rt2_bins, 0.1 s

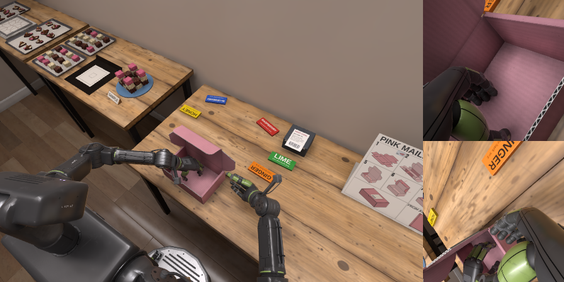R 509 -147 959, 13 99 -2, 45 -8 -89, 63, tips 15 8 124, 21 86 125, 4 86 125, -13 86 122, -27 89 109. L 476 54 819, -4 4 -100, -85 52 5, 53, tips 15 -13 124, 21 -82 125, 4 -81 126, -12 -81 121, -28 -83 110. Base. Camera 97 -395 1842, 47 38 -80, 55 -83 -8

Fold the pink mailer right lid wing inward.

0 131 123 125 121 116 131 87 128 128 128 128 128 128 128 128 128 128 128 128 128 128 128 128 128 128 128 128 128 120 128 128 128 128 129 128 128 129 127 128 128 128 128 128 128 128 128 128
